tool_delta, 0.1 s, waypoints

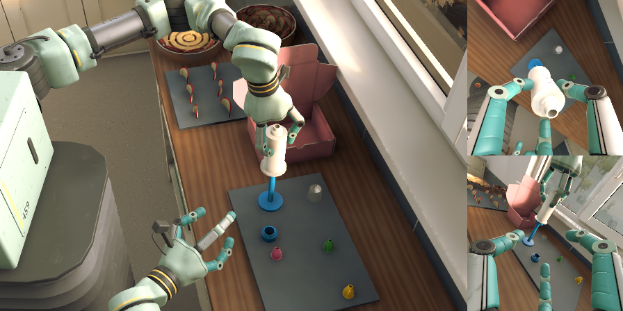R -25 906 632, 59 6 81, 81 0 -59, 76, tips 0 -46 147, 39 23 147, -40 23 147. L 92 853 809, 20 98 -1, 98 -20 5, 40, tips 0 28 146, 25 -15 147, -23 -14 146. Base. Camera 1839, 0 74 67, 100 -1 0

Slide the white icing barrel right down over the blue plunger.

R500500500500499500501t500499500i500500500m500500500 L502491543500500500485t500487496i483511492m516509493 B500500500
